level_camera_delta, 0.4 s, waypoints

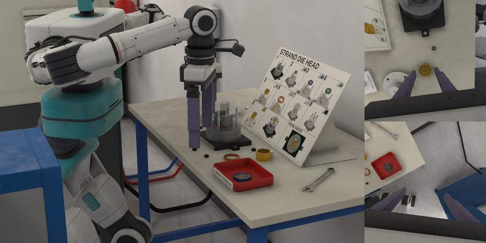R 35 481 1327, 0 100 0, -24 0 -97, 128. L 61 668 2064, 0 100 0, -93 0 -37, 62. Base. Camera 706, -1 32 95, 100 2 0

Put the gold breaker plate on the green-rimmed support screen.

L500525500500500500500 B500500500
